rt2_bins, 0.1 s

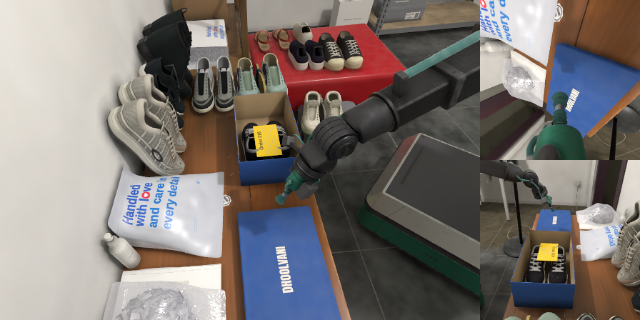R 409 633 568, 27 50 -83, -21 -80 -55, 40. Camera 238 917 1101, 46 -46 -76, -75 -66 -6

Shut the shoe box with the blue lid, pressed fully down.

0 117 139 128 115 133 134 0
